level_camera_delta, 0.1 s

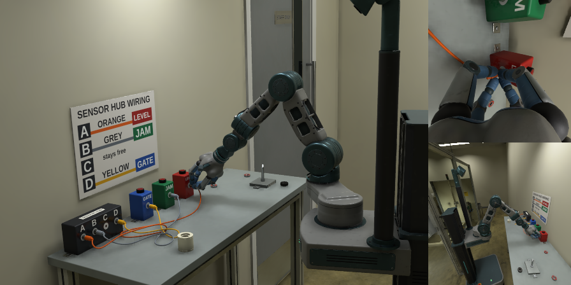R -98 618 2024, -60 70 39, -3 -51 86, 9, tips 0 -18 155, 8 0 157, 0 10 157, -15 0 154. Base. Camera 683, -1 22 97, 100 4 0

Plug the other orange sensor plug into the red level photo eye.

R495499502500500501491t500519489i466500473m500466474r527500482 B500500500
